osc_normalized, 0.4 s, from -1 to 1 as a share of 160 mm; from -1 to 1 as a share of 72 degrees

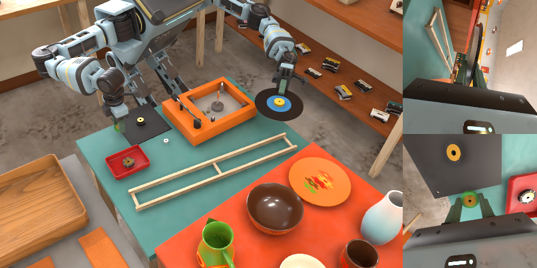R 377 -538 46, 0 0 -100, 97 -24 0, 38. L 764 -73 132, 43 -90 -1, 1 0 100, 13. Camera 1231 -1097 1030, -44 54 -72, 75 66 3

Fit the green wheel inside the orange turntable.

[0.251, 0.437, 0.268, 0.000, 0.000, 0.000, 0.99, 0.000, 0.000, 0.000, 0.000, 0.000, 0.000, 1.00]
